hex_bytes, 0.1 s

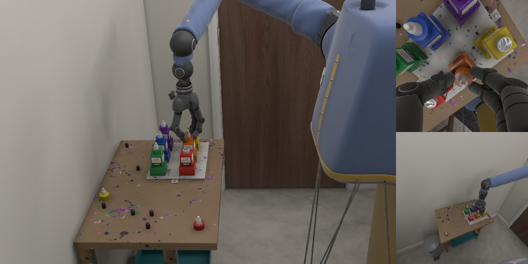R -90 826 1573, 0 100 0, 76 0 65, 24, tips 0 -24 176, 15 22 178, -15 22 177. Base. Camera 946, -3 46 89, 100 6 0

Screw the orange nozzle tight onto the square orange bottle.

800800800800802A4BF09800800800800800800800800800800800800
